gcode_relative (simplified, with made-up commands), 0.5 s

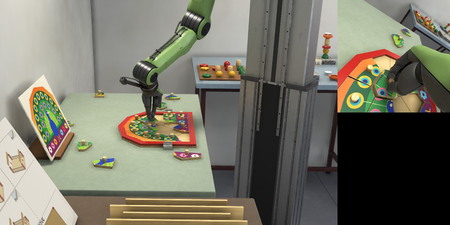R 206 -357 824, -2 -2 -100, -92 -40 3, 3, tips 15 39 125, 24 60 126, 6 55 124, -11 42 57. Base. Camera 1421 665 1404, -75 -57 -34, -61 79 1

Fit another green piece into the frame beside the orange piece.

G91 G1 X3.0 Y-2.0 Z-7.2 A0.6 B-0.3 C-0.1 S0.0
